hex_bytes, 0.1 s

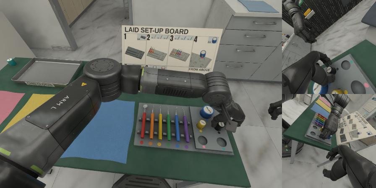R 500 416 219, 0 100 -1, -90 0 43, 37, tips 15 21 124, 24 72 125, 6 73 125, -10 40 66, -22 39 60. L 304 467 218, 0 100 -1, -100 0 1, 36, tips 15 -21 125, 24 -72 126, 7 -72 125, -10 -40 66, -21 -39 59. Base. Head 6 49. Camera 517, -1 78 62, 100 1 0

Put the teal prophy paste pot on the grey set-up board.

8008008008008008007488008008008008008008008008008008008008008008007F881875D800800800770800800800800800800800800800800800800800800800800800800800800
